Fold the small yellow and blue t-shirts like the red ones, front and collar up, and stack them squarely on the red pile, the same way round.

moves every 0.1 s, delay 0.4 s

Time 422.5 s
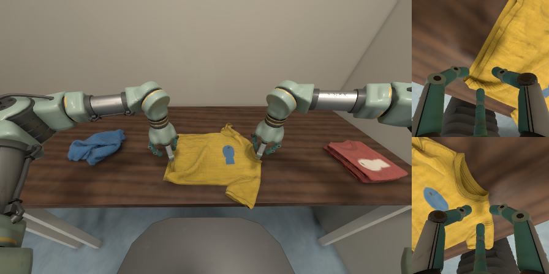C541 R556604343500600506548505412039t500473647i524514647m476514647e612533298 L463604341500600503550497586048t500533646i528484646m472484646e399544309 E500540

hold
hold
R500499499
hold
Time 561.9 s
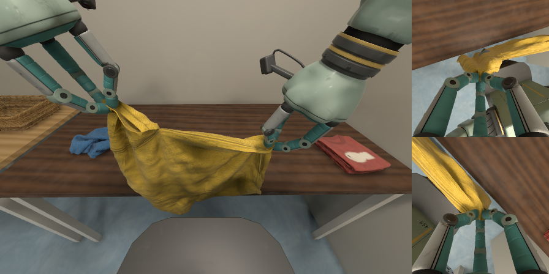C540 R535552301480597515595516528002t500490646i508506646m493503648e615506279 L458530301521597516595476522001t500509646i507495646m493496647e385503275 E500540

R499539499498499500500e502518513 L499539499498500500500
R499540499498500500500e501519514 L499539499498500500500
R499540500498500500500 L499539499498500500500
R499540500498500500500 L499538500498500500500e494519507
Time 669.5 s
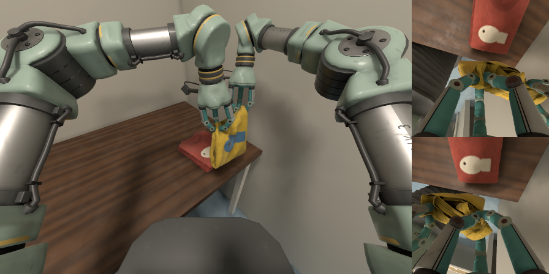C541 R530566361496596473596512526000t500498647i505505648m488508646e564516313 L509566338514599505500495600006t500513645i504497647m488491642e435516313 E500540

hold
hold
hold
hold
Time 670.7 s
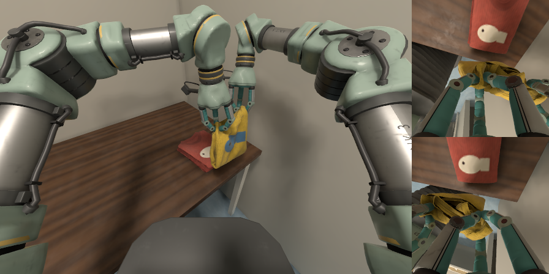C541 R529566361496596473596512526000t500498647i505505648m488508646e563516313 L509566338514599505500495600006t500513645i504497647m488491642e434516313 E500540

R487507508502499501500 L486507510502499501500
R486508508502500502500 L486508510502499502500
R487510508502500503500 L487509510502500502500
R488511508502500503500 L488510509503500503500
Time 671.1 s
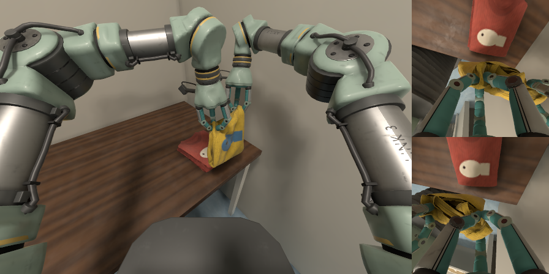C541 R526567364495596474595512527000t500498647i505505648m488508646e558518314 L505567340513599506499494600006t500513645i504497647m488491642e432516313 E500540

R489512508503500503500 L489512508503500503500
R490513507503500503500 L490513508503500503500
R490514506503500503500 L490514507503500503500
R492513504503500503500 L491513506503500503500
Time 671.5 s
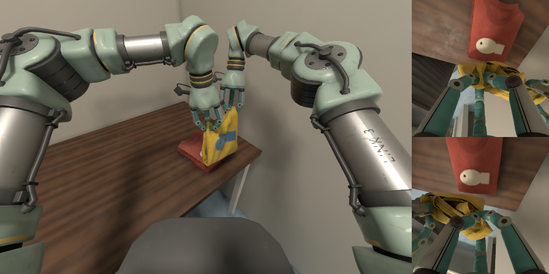C541 R522570367493597476595514527000t500498647i505505648m488508646e554521316 L501570344511599508499492600006t500513645i504497647m488491642e430517313 E500540

R493512503 L493511505
R496509501502500502500 L495508503502500502500
R498506500 L497505502
R499503499 L498503500
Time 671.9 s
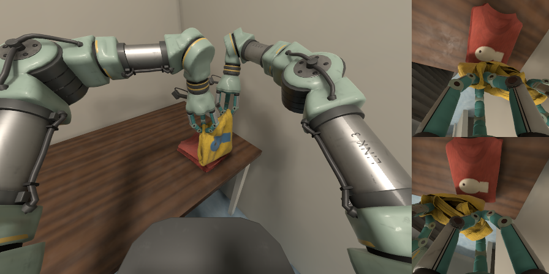C541 R518576371489597479595517528000t500498647i505505648m488508646e552526317 L497576347507599512499488599006t500513645i504497647m488491642e428520313 E500540

hold
hold
hold
hold
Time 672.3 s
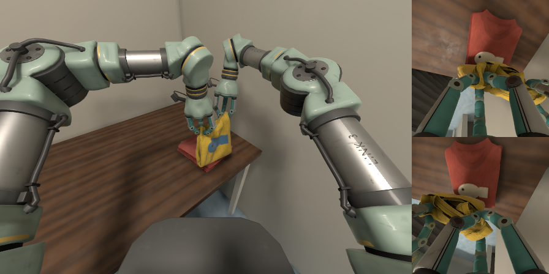C541 R516578372487597481594518528000t500498647i505505648m488508646e552528318 L496578349506599514500486599006t500513645i504497647m488491642e428521314 E500540

hold
hold
R501499496
R502499496
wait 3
R500497497501499500500 L500496499500499500500
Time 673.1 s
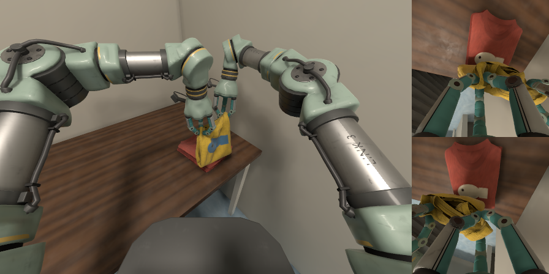C541 R516579372487597481594518528000t500498647i505505648m488508646e552528318 L496579349505599514500486599006t500513645i504497647m488491642e427521314 E500540

R500495497 L500494499
R499491498501497500500 L501491499500497501500
R499489499502496501500 L502489498501496501500
R498490500503494501500 L503489498502494502500
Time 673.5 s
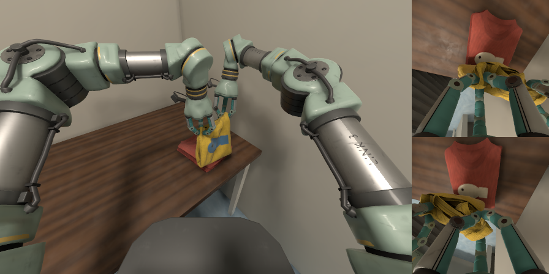C541 R517578372487597481594518529000t500498647i505505648m488508646e552528318 L496579349505599514499486599006t500513645i504497647m488491642e428521314 E500540

R498492501503493502500 L503491499502493502500
R498494503503492502500 L505494500502492502500
R498496505504492502500 L506496501502491502500
R498498506504492502500 L507497502502491503500
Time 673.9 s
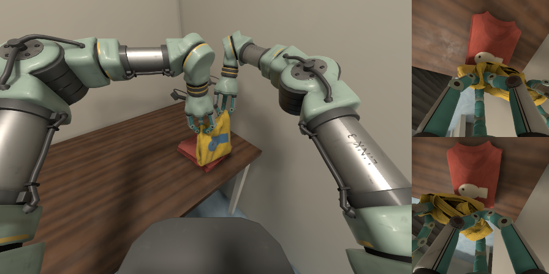C541 R516576373487598483593518533000t500498647i505505648m488508646e551527318 L496576349504599515495485599006t500513645i504497647m488491642e429518313 E500540

R498499506504492502500 L507497502502491503500
R498499504504492503500 L507498502502492503500
R499501503504492503500 L505500501502492503500
R499504502504493503500 L504504501502493503500
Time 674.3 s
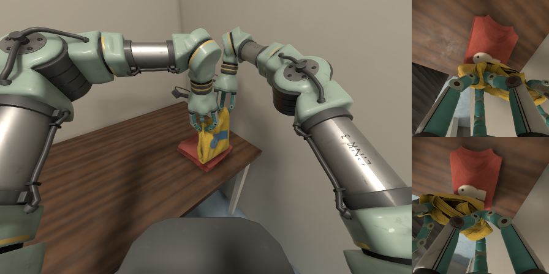C541 R515574375487598485589518542000t500498647i505505648m488508646e546528318 L498574349499599517486483598006t500513645i504497647m488491642e433516313 E500540

R499509501503495502500 L503508501502495503500
R499510499502497502500 L502510500501497502500
R500510498502498502500 L501510500501498502500
R500507497 L500507499501498501500
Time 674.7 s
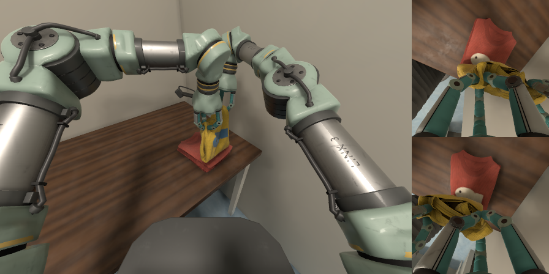C541 R514575378485598488584519551000t500498647i505505648m488508646e543530318 L500575350494598519478480595006t500513645i504497647m488491642e438515313 E500540

R501505496501499501500 L500504499
hold
R500501496 L500500499
hold
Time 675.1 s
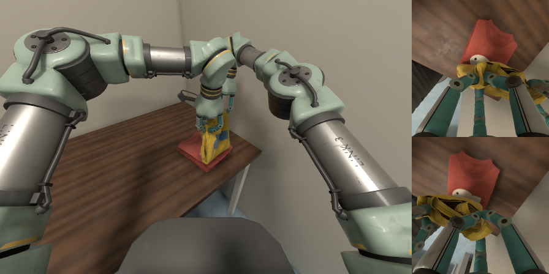C541 R514578379483598490582520554000t500498647i505505648m488508646e548530318 L500578351491598520475478594006t500513645i504497647m488491642e440517314 E500540

hold
hold
hold
R499500498501500501500 L498500500501500501500
R497501499502500502500 L496501502501500503500
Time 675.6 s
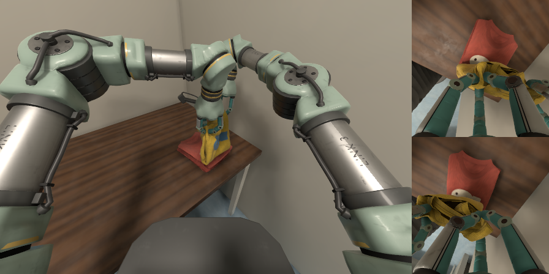C541 R514579379483598490581520555000t500498647i505505648m488508646e549530319 L500579351491598520474478594006t500513645i504497647m488491642e440517314 E500540

R495504501503501504500 L493504504502500504500
R494507503504501505500 L492505506502501505500
R492509504504501505500 L490508506503501505500
R492510504504501505500 L490509507503501506500
R491510504504502506500 L490510506503501506500
R491511504504502506500 L490511506503501506500
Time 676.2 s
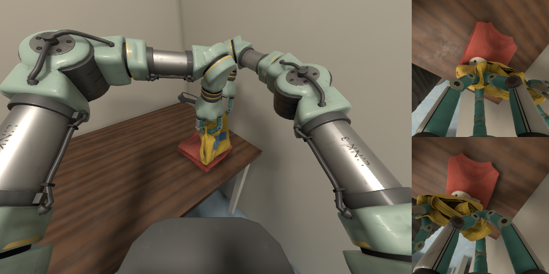C541 R512580380480598492581521555000t500498647i505505648m488508646e551531319 L499580352488597521475476594006t500513645i504497647m488491642e441517314 E500540

R491511504504502506500 L490512506503501505500t500470480
R492512504503501505500 L490512506503501505500
R492513504503501505500 L490513505503501505500
R492514503503501505500 L491513505503501505500
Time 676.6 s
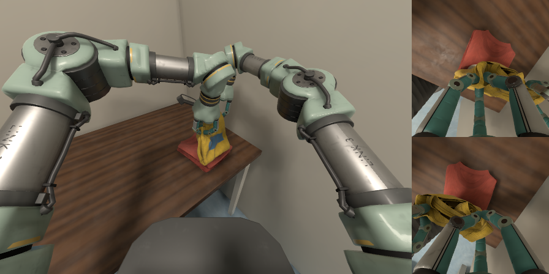C541 R509584382474596497580524555000t500498647i505505648m488508646e555534320 L495584355481595525478471593006t500513645i504497647m488491641e442518314 E500540

R493513503504501505500 L491514505502501504500
R494514502503501504500 L492513504502501504500
R494514502503501504500 L492514504502501504500
R494514502503501504500 L493514503503501504500
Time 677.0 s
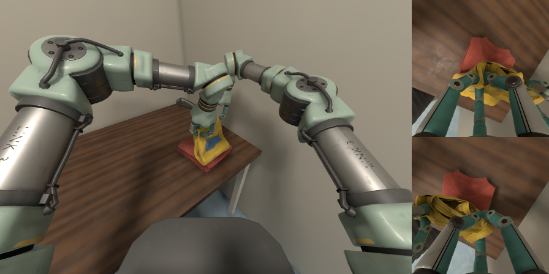C541 R506589385468595501580527554000t500498647i505505648m488508646e557538321 L492588357476593528482467593006t500513645i504497647m488491641e442519315 E500540

R494515502503501503500 L494515503
R495515502502501503500 L494516503502501503500
R495515501502501502500 L495516503
R496516501502501502500 L495516502501500503500
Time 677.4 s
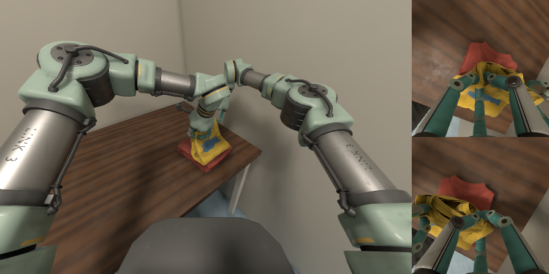C541 R504594387463593505579529554000t500498647i505505648m488508646e560542321 L489594359472591531484464592006t500513645i504497647m488491641e442522316 E500540

R497516500502501502500 L495516502501500502500
R497516500502501502500 L496516501502501502500
R498514500502501502500 L497514501502501502500
R498512500502501502500 L497512501
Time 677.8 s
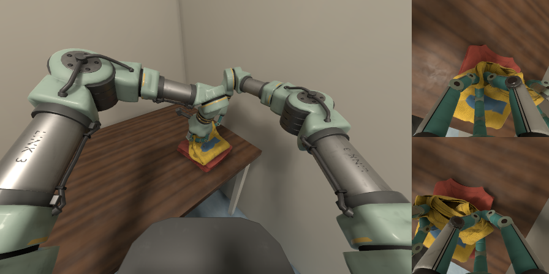C541 R502599388460591508579530554000t500498647i505505648m488508646e561546322 L487599361469589533487462591006t500513645i504497647m488491641e443525317 E500540

R499510499 L498509500
R499506499 L498507500501500501500
R499503499
hold
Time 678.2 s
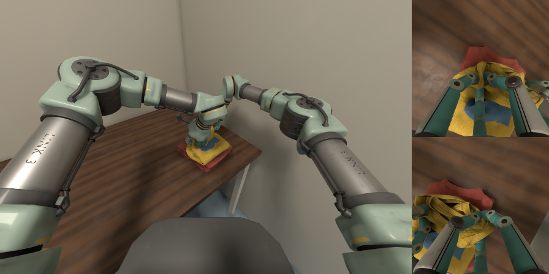C541 R501605389458590510578531554000t500498647i505505648m488508646e562550322 L486605362467588534488460591006t500513645i504497647m488491641e443528318 E500540

hold
hold
R500499498
hold
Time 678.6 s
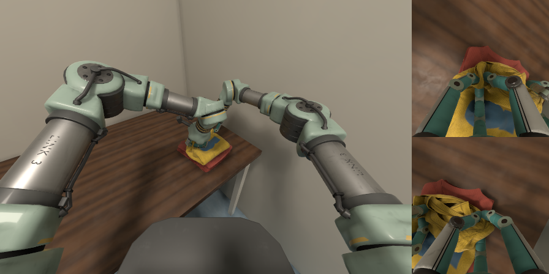C541 R500607389457590511578531554000t500498647i505505648m488508646e562551322 L485607362466587535489459590006t500513645i504497647m488491641e444529319 E500540

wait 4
R501498499t500531475i463476460m536478467 L498498499499500498500t500471480i463522461m524516482
R501497499500500499500t500516487i476483476m524485481 L496496499498500497500t500480487i474516475m517512489
R501497499499500498500t500486499i506501495m497500497 L495496498497500496500t500499497i498501493m501503500
R501496499t500459502i528514499m477513501 L494496498497500495500t500513501i517490499m489496505
R501496499499500498500t500463501i533519500m472517502 L494496498497500495500t500515502i520488500m487495506
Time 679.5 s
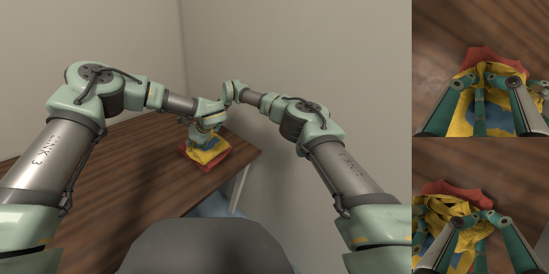C541 R500608389457590511578531554000t500498647i505505648m488508646e562551322 L485607362466587535489459590006t500513645i504497647m488491641e444529319 E500540

R501495499t500471499i529517501 L494496498497500495500t500515502i521488501m486494505
R501496499499500498500t500490498i514508500m489506500 L495497497497500495500t500506501i510495501m489495503
R502497499t500497500i504502500m495503500 L496497498497500495500t500501500i502499500m491495502
R502497499499500498500t500501500m497502499 L496497498498500495500t500498500
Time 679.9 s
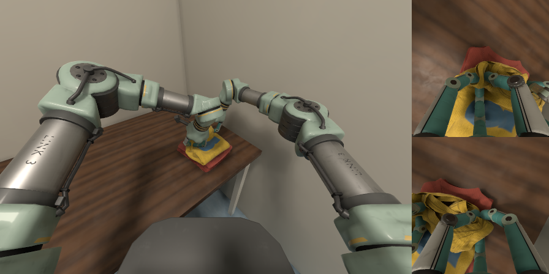C541 R501607389459590510579530554035t500472648i519511646m477513646e561550322 L484606362471590532487463592019t500520645i512493645m484490644e439529318 E500540

R502496499499500498500m498502500 L496497498498500495500t500496499i497501499m504501499
R502496499499500498500m500501500 L495497497497500495500t500493498i493504498m512505497
R501496499m501499500 L495497498497500495500t500491497i490506497m515508495
R502496499499500498500 L496497498t500494498i493504498m510505497
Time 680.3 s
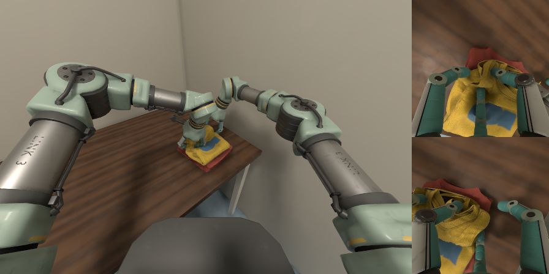C541 R502606390460591509579529553073t500455647i538522646m462522647e559549322 L482605362476593529485467593043t500529647i525485646m473486647e434530318 E500540

R502496499m501499500 L498498499499500498500t500498500i498501500m504502499
R502496499499500498500 Li501499501m500500501
R502496498499500498500 L500498499t500501501i502499501m499499501
R502496498499500498500 Li502499501m499499501
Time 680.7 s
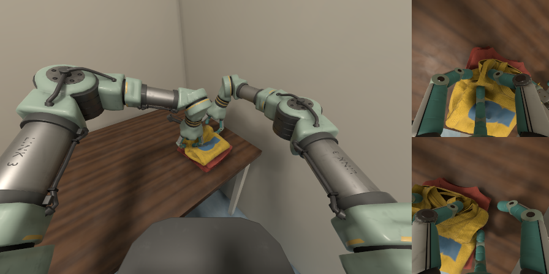C541 R502605390462592508580528553073t500456646i538522647m461523646e557549322 L481605361481595527483470594028t500522645i519489645m482490645e430530318 E500540

R502496498 Li502499501m499499501
R502496498499500498500 Lt500501501i502499501m498499501
R502496498
hold
